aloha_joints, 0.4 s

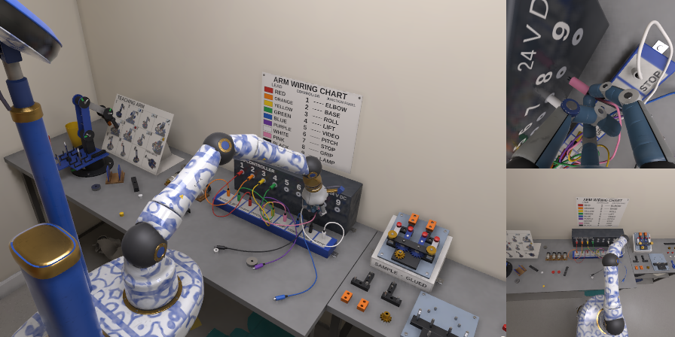R joints -9 61 -44 71 61 48 129, 713 -143 920, 37 1 -93, -93 -5 -37, 14, tips 0 28 101, 8 2 143, -9 3 143. Torso joints 576. Base. Camera -372 -681 1841, 67 52 -53, 62 -79 1
[-0.149, 1.073, -0.761, 1.238, 1.063, 0.841, 2.246, 0.10, 0.000, 0.028, 0.101, 0.008, 0.002, 0.143, -0.009, 0.003, 0.143, 0.576, 0.000, 0.000, 0.000]

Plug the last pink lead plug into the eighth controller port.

[-0.175, 1.073, -0.757, 1.266, 1.118, 0.740, 2.298, 0.00, 0.000, 0.028, 0.101, -0.005, 0.001, 0.137, 0.004, 0.001, 0.137, 0.576, 0.000, 0.000, 0.000]
